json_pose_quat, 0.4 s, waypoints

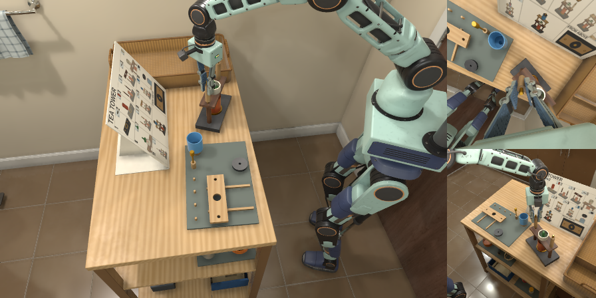R 635 43 206, 0 0 -100, 93 -38 0, 18. Base. Camera 308 851 969, 19 -58 -79, -95 -31 0
{"arm": {"position": [0.635, 0.043, 0.206], "rotation": [0.002, 0.830, 0.558, 0.001], "gripper": 0.018}, "base": [0.000, 0.000, 0.000]}

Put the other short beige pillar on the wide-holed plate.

{"arm": {"position": [0.635, 0.043, 0.196], "rotation": [0.002, 0.829, 0.560, 0.000], "gripper": 0.012}}
